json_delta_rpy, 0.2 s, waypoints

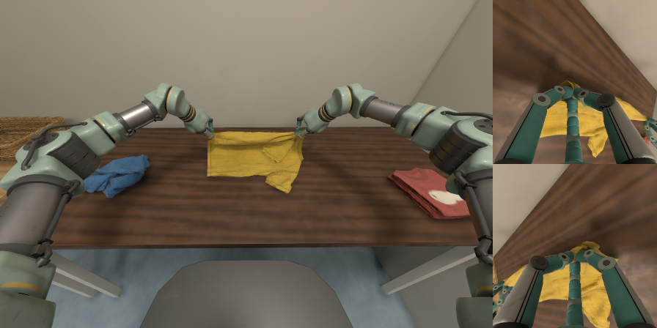R 739 -225 937, 55 31 -77, -67 -39 -63, 1, tips 0 -9 145, 8 5 147, -6 4 145. L 739 153 937, 55 -31 -78, 67 -39 63, 2, tips 0 5 147, 8 -7 147, -6 -8 145. Base. Head 0 40. Camera 112 0 1292, 76 0 -65, 0 -100 0

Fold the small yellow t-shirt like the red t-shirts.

{"right": {"position": {"x": -16.9, "y": -0.3, "z": 23.2}, "rotation": {"roll": 0.5, "pitch": 2.6, "yaw": 0.5}, "grip": 0.29, "thumb": {"thumb_x": 0.0, "thumb_y": 28.8, "thumb_z": -21.3}, "index": {"index_x": -38.7, "index_y": -22.2, "index_z": -38.7}, "middle": {"middle_x": 33.8, "middle_y": -19.2, "middle_z": -34.2}}, "left": {"position": {"x": -16.0, "y": -0.5, "z": 23.3}, "rotation": {"roll": -1.0, "pitch": 2.6, "yaw": -1.0}, "grip": 0.31, "thumb": {"thumb_x": 0.0, "thumb_y": -31.6, "thumb_z": -24.2}, "index": {"index_x": -37.7, "index_y": 23.4, "index_z": -38.4}, "middle": {"middle_x": 32.6, "middle_y": 23.6, "middle_z": -33.6}}}
